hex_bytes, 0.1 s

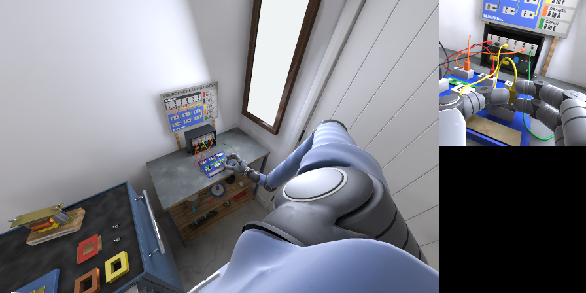R 47 795 761, -70 7 71, 69 -16 70, 5, tips 0 -16 158, 15 11 159, -15 12 160. Base. Head -41 41. Camera 1643, 0 66 75, 100 0 0

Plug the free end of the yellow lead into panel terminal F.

7F58007FA800800800FDB8008008008007EF801800800800800800800800800
